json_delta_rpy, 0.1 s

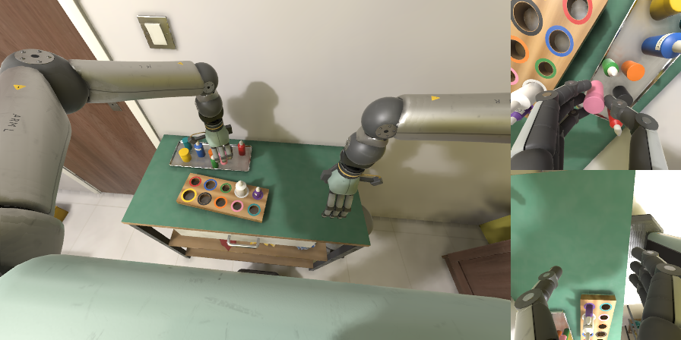R 415 -205 941, -2 0 -100, -100 0 2, 105, tips 0 -62 145, 23 60 147, 0 60 147, -23 60 147. L 581 177 906, 1 -1 -100, 91 41 0, 26, tips 0 21 144, 23 -15 145, 0 -23 147, -23 -14 145. Base. Head 5 56. Camera 127 6 1492, 55 5 -83, 9 -100 0

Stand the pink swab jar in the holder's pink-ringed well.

{"right": {"grip": 0.84}, "left": {"position": {"x": -15.3, "y": -2.1, "z": 3.3}, "grip": 0.09}}
